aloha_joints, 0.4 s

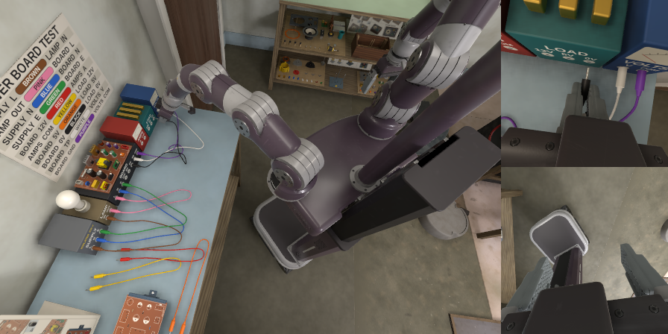R joints 52 -11 23 136 0 31 -31, 190 -354 225, 0 0 -100, -35 -94 0, 94. L joints 13 68 11 59 -44 23 70, 643 388 48, 35 36 -87, 71 -71 -1, 11. Torso joints 757. Base. Camera -81 448 872, 35 -27 -90, -56 -83 4
[0.231, 1.183, 0.184, 1.029, -0.767, 0.398, 1.213, 0.11, 0.908, -0.184, 0.404, 2.381, -0.004, 0.539, -0.549, 1.00, 0.757, 0.000, 0.000, 0.000]

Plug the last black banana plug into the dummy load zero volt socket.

[0.236, 1.206, 0.163, 1.009, -0.736, 0.409, 1.177, 0.00, 0.908, -0.184, 0.404, 2.381, -0.004, 0.539, -0.549, 1.00, 0.757, 0.000, 0.000, 0.000]
